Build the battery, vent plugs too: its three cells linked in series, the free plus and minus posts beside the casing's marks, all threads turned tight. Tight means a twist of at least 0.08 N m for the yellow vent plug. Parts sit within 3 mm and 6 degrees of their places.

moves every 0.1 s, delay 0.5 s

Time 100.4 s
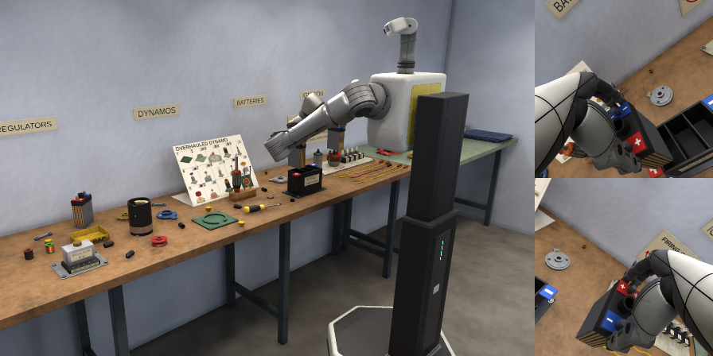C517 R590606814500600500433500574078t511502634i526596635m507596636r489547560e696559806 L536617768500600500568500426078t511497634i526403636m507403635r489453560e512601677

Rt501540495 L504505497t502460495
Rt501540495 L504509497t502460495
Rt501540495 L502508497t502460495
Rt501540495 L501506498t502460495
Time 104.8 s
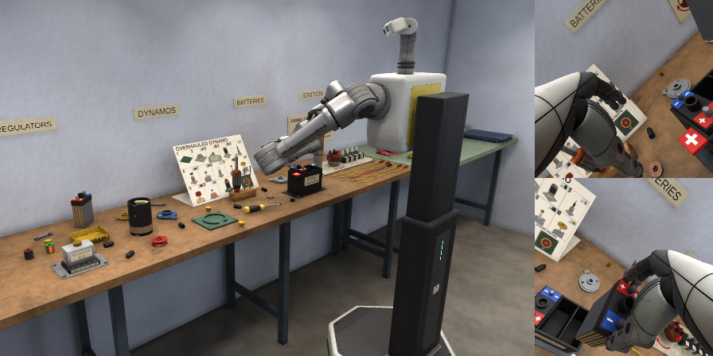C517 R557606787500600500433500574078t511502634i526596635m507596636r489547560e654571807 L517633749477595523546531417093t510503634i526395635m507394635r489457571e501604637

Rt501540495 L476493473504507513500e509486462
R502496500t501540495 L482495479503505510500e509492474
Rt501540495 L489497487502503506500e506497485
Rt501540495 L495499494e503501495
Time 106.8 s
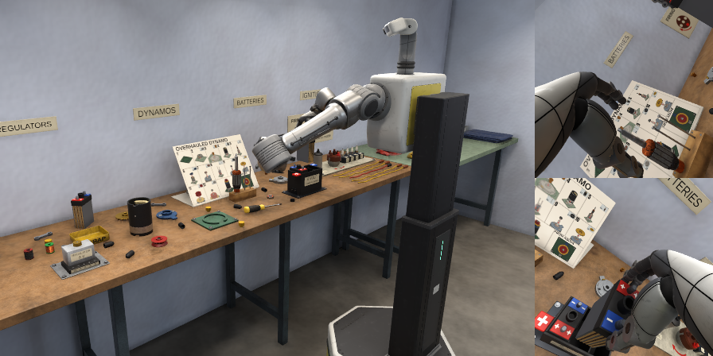C517 R546613777500600500433500574078t511502634i526596635m507596636r489547560e640576803 L489624722450572548504557418094t510504634i526394635m507394635r489456571e503587591

R502510499t501540495
R501504499t501540495
Rt501540495
Rt501540495
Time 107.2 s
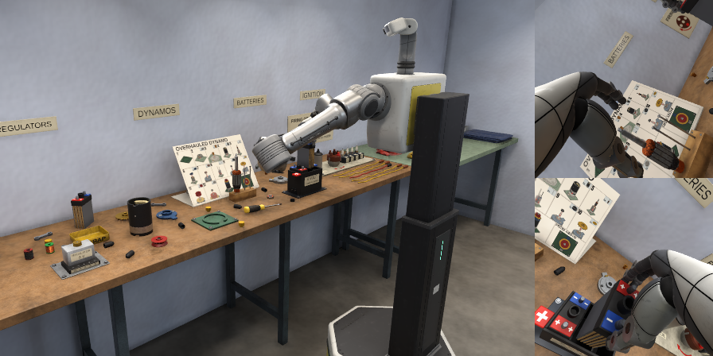C517 R547621778500600500432500573078t511502634i526596635m507596636r489547560e642580802 L489624722450572548504557418094t510504634i526394635m507394635r489456571e503587591

Rt501540495
Rt501540495
Rt501540495
R502501500t501540495
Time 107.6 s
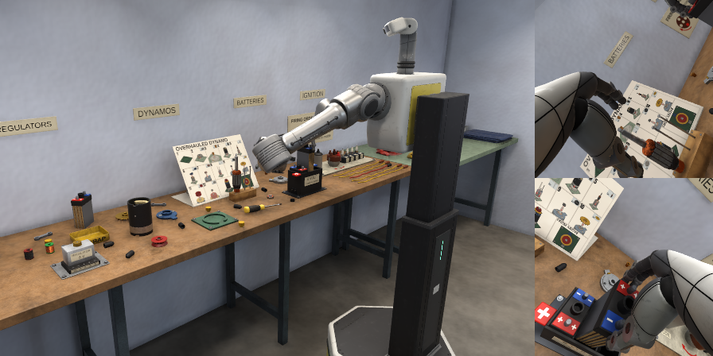C517 R547626778500600500432500573078t511502634i526596635m507596636r489547560e643583801 L489624722450572548504557418094t510504634i526394635m507394635r489456571e503587591

R502511500t501540495
R502522499t501540495
R502529499t501540495
R501531500t501540495e503516493
R501530500t501540495e502514493
R501523500t501540495e502512494
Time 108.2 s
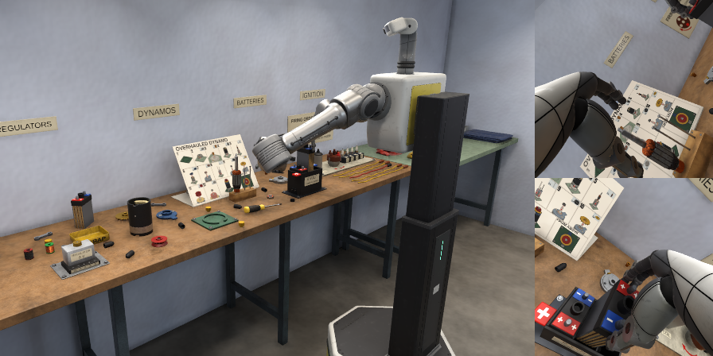C517 R547627778500600500432500573078t511502634i526596635m507596636r489547560e643583801 L489624722450572548504557418094t510504634i526394635m507394635r489456571e503587591

R502517499t501540495e501509496
R502514499t500520500i499490500m500490499e500506497
R502511499t500501500i500500501m500499500
R502506499t500499500i500501500m500501500
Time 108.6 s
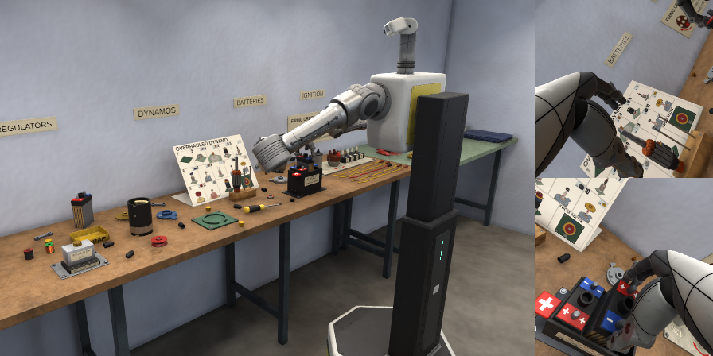C517 R546641778500600500432500573078t511502634i526596635m507596636r489547560e645590798 L489624722450572548504557418094t510504634i526394635m507394635r489456571e503587591

hold
Rt500501500i500501499m500501500
Rt500501500i500501500m500501500
Rt499497500i500505500m500505500
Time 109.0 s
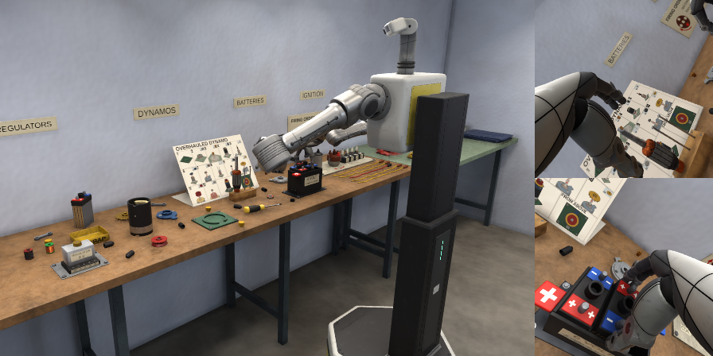C517 R546650778500600500432500573079t511501634i526596635m507596636r489547560e646594796 L489624722450572548504557418094t510504634i526394635m507394635r489456571e503587591

Rt499493500i500509500m500509500r500498505
Rm500508500
Rt500498500r500499506
R502495500t500502500r500499506
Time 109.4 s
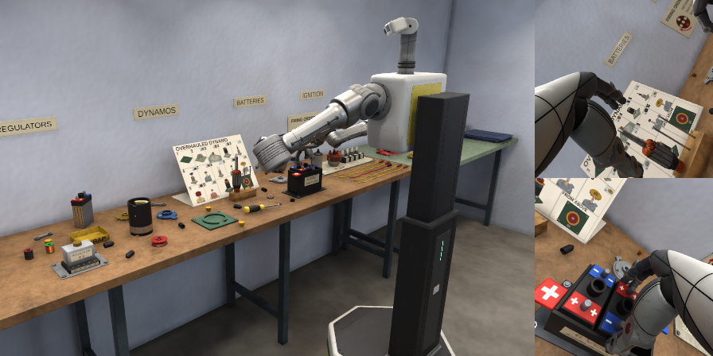C517 R547650778500600500432500573083t510499634i526598635m507598636r489547560e646595796 L489624722450572548504557418094t510504634i526394635m507394635r489456571e503587591

R502488500
R505480500501501502500r500499503
R510472498502502504500r500499502
R524474498506503509500e521498506
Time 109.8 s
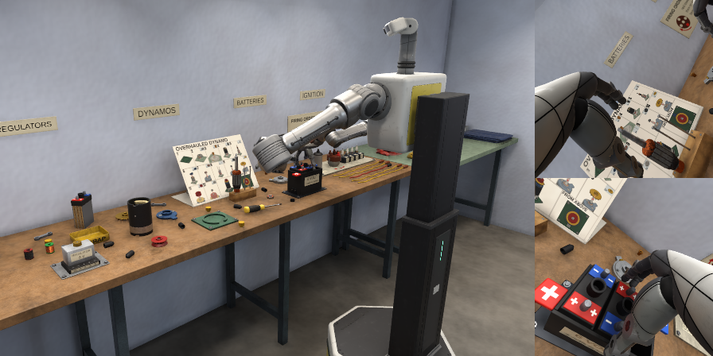C517 R547650778500600500432500573098t509492633i526607635m507607636r489545565e646595796 L489624722450572548504557418094t510504634i526394635m507394635r489456571e503587591

R540482497511506515500e540509502
R553492495514508520500e554521495
R558496495514508523500e561524489
R556498495513507523500e561522485
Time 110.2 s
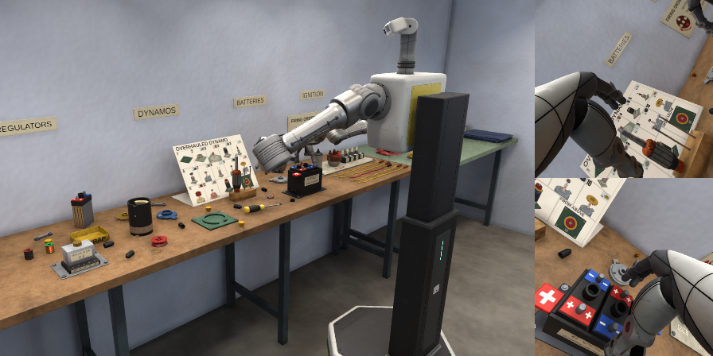C517 R547645778498600501433498574096t509495634i526607635m507607636r489544570e646594797 L489624722450572548504557418094t510504634i526394635m507394635r489456571e503587591

R552498495512507522500e556518483
R543499495510506519500e546512484
R533500496508504514500e534507488
R521501497505502509500
